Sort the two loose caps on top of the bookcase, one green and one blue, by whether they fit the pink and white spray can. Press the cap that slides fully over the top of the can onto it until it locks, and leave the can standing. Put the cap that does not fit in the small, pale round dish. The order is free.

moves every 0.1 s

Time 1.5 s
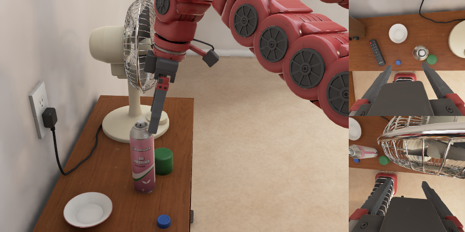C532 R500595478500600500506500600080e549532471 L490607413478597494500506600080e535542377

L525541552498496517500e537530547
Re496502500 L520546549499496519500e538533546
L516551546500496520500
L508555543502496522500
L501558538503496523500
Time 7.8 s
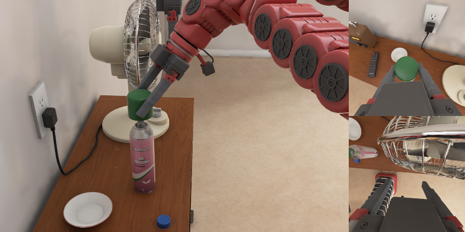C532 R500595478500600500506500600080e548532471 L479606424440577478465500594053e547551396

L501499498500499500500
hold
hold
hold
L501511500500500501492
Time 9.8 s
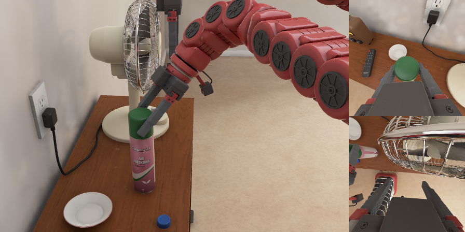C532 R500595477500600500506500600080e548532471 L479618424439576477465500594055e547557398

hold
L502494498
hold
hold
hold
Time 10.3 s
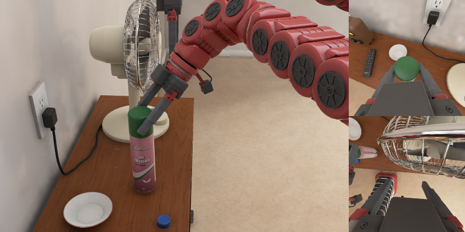C532 R500594478500600500506500600080e549532471 L479617424439576477465500594055e547557397

hold
L501500499
L501502499
hold
hold
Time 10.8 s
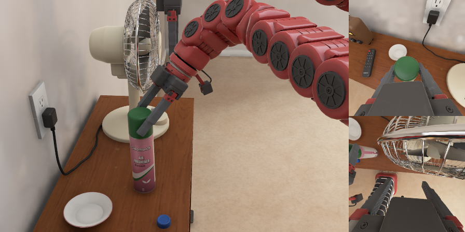C532 R500595478500600500506500600080e548532471 L479618424439576477465500594055e547557397

hold
L502499498500500501525
hold
L502499498
hold
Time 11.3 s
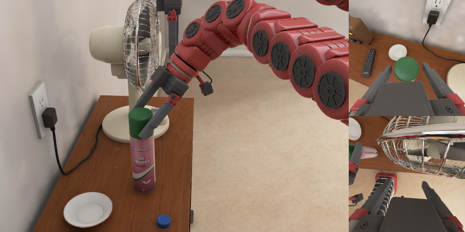C532 R500595478500600500506500600080e548532471 L479618424439576477465500594080e547557397

hold
Re498498500 L501499499e500507502
Le501514502
Le504520503
L501498499e506524505
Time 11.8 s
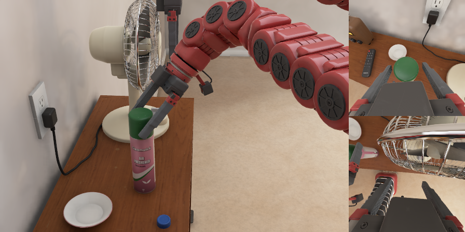C532 R500595478500600500506500600080e548532471 L479618424439576477465500594080e548560398

Le508525507
Le509524509
Le509523510
L501498498500500500500e510521511
L501499498e508519512
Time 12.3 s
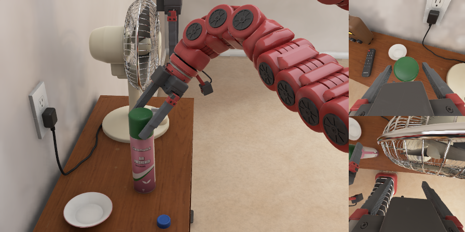C532 R500595478500600500506500600080e548532471 L479618424439576478465500594080e552569400

Le508517512
L503498498
L511491501
L521482504
L537486507498499500500
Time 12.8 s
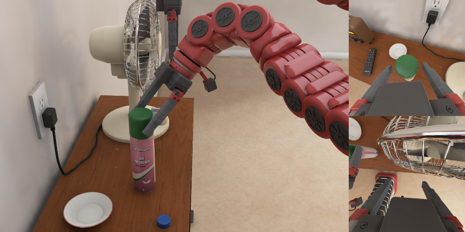C532 R500595478500600500506500600080e548532471 L481616425439576478465500594080e556573404

L548497504496498500500
L551518496495497499500
L546537485494498499500
L534548473494500500500
L523552461495503501500
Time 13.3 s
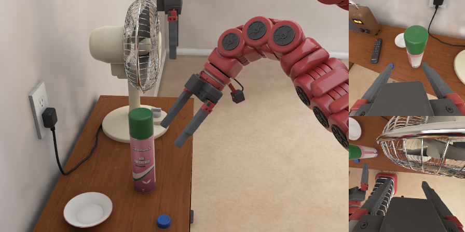C532 R500595478500600500506500600080e548532471 L499625422440575472464506593080e572582406

L512549452497505503500
L504546446499508504500
L496544443501509505500
L489542445503510505500e525544465
L485537452504509505500e515536467
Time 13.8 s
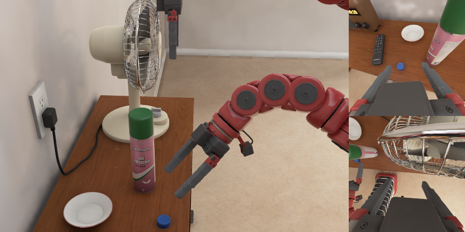C532 R500594478500600500506500600080e548532471 L499644402434573479474504597080e588601396

L485530463504508504500
L490519477503505503500
hold
L499503495
hold
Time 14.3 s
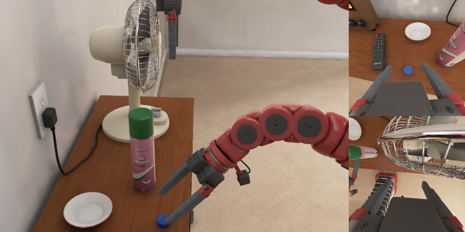C532 R500595478500600500506500600080e548532471 L495650394431571486480500598080e590608389

hold
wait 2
L501499500
L500499500
hold
hold
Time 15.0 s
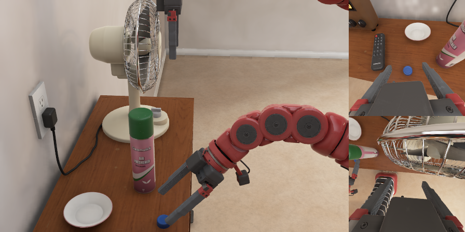C532 R500595478500600500506500600080e548532471 L495650395431571486480500598080e590608389

hold
hold
L500510499500500500474
L499520499
L498527498
L498525498
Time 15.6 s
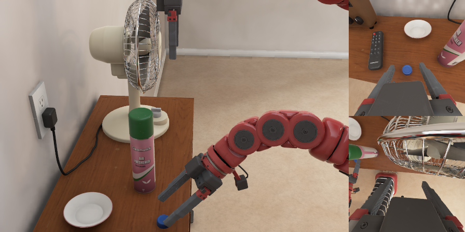C532 R500595478500600500506500600080e548532471 L494655395431571485480501598057e589611387

L498518497501500500500
L499512499
L500506499
hold
L501500499
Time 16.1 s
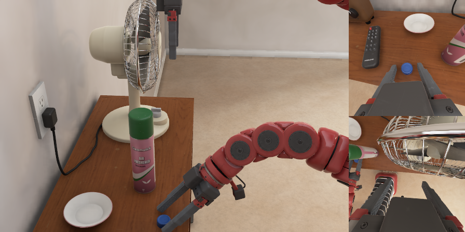C532 R500595478500600500506500600080e548532471 L494661394431571486480500598054e588614386

hold
hold
L500499499500500501472
hold
hold
L501498499
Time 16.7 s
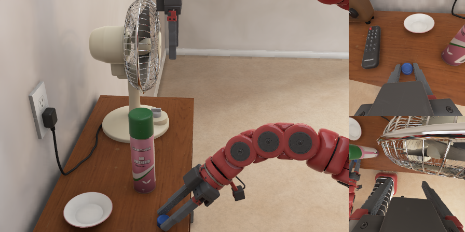C532 R500595478500600500506500600080e548532471 L493661394430570486480500598031e588614386

hold
hold
L499492500500501500500
L497479500500502500493
L484470502500506500500
L464469504500512500500
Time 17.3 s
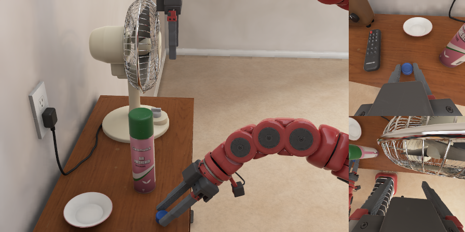C532 R500595478500600500506500600080e548532471 L492657395430570487482500598031e587612386

L445475506500519500504
L432484508500523500500
L427490509501525500500
L425494509501525501500
L433498508502522500500
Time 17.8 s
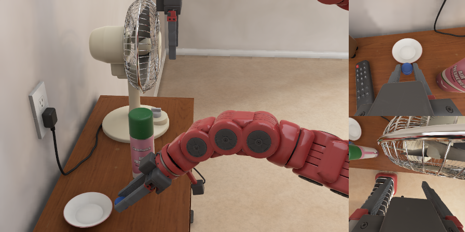C532 R500595478500600500506500600080e548532471 L467650398429571505509501600031e564606379

L442499506502516500500e429482458
L459501502502510500500e444482465
Le467487476
hold
hold
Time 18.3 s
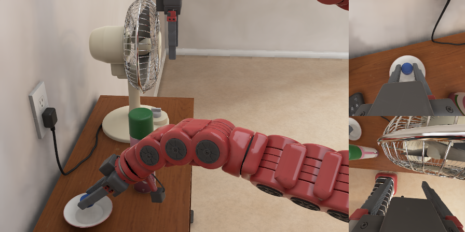C532 R500595478500600500506500600080e549532471 L451651400431570516523500597031e545600368

L501499499
hold
hold
L501509499
L501518499501500501500
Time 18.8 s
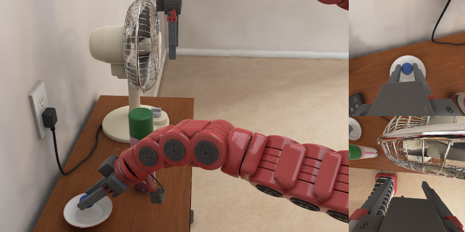C532 R500595478500600500506500600080e548532471 L451651400431570517523500597031e544600367

L501522499
L501519499501500502500
L501512499
L501508499
hold
